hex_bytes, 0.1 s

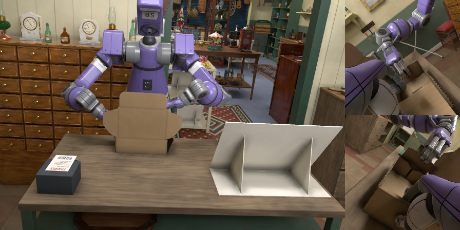R -210 583 1312, 19 98 -1, 98 -19 -1, 5, tips 16 40 123, 24 59 125, 6 60 124, -10 43 56. L -11 504 1314, -22 97 -1, 97 22 4, 51, tips 15 -14 125, 23 -79 125, 6 -80 125, -10 -40 66. Base. Camera 630, 2 33 94, 100 -7 0

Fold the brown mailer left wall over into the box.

800800800800800800FFF80080080080080080080080080080080080080B8C27418B47EC7ED8AF8028457FE800800800800800800800800800800800800
